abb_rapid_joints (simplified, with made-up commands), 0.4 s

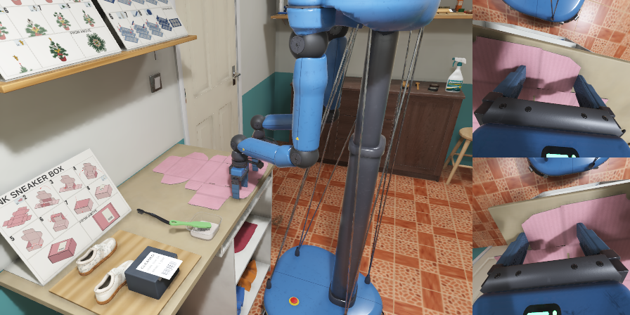R joints -15 -8 94 -2 -87 13, 373 -144 16, 0 -3 -100, -5 100 -3, 94. L joints -21 -8 95 -2 -87 24, 360 115 16, 0 3 -100, -5 100 3, 94. Torso joints 795. Base. Camera -153 1226 807, 38 -80 -46, -91 -41 -3
T_ROB_R: MoveAbsJ [-15.1,-7.6,94.2,-1.7,-87.1,12.5], v10, fine, tool0;
T_ROB_R: g_MoveTo 94.0;
T_ROB_L: MoveAbsJ [-21.0,-7.9,94.5,-1.6,-87.5,24.0], v10, fine, tool0;
T_ROB_L: g_MoveTo 94.0;
Set_torso [795.3];
Set_base [0.0,0.0,0.0];

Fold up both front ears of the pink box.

T_ROB_R: MoveAbsJ [-17.1,-6.9,93.6,-2.7,-87.5,14.6], v20, fine, tool0;
T_ROB_L: MoveAbsJ [-22.8,-7.0,93.7,-2.5,-88.0,25.8], v20, fine, tool0;
T_ROB_L: g_MoveTo 93.8;
